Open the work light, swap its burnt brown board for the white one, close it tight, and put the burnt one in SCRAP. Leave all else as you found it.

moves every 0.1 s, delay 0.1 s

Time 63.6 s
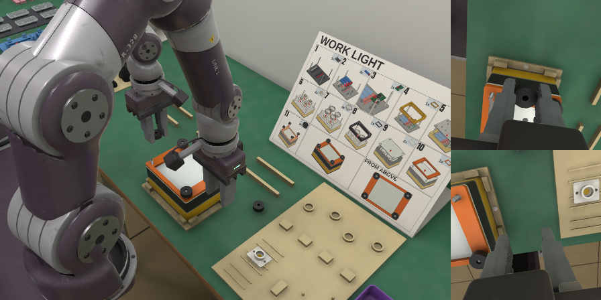C542 R496659389501600500566500425035e476539363 L460659436500600499580500560025e430541421

R466495515 L504510529501548500500
R477496510 L503517524501548500500
R488498505 L502528516502549500500
L501537509502549500500
L501543504501549499500
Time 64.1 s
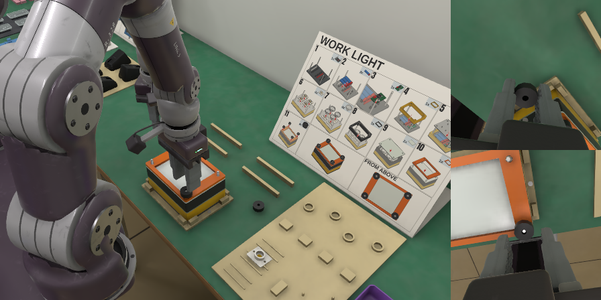C542 R481657396501600500566500425035e467538365 L462667450500600499597500477025e434548431

L500543501500545499500
L499535499501528499500
L499524498501511499500
R499499499 L499513498
L499505499500500500510
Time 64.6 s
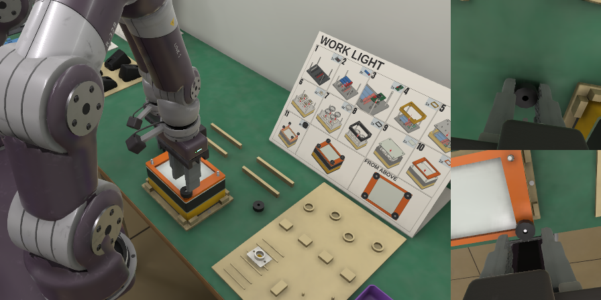C542 R481657396500600500566500425035e467538365 L462686451500600500566500425025e442562437

L499500499500500500509
L500500499
hold
hold
hold
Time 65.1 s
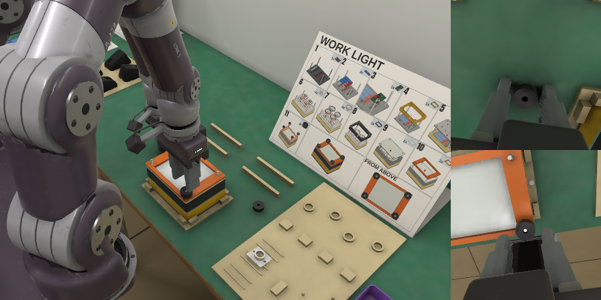C542 R481657396500600500566500425035e467538365 L462687451500600500566499425034e443564437

R499503499500517500500 L499488499
R499507500500534500500 L497476499
R499509500500541500500 L492465498
R499509499501541501500 L484459497
R499510499501542501500 L476458495
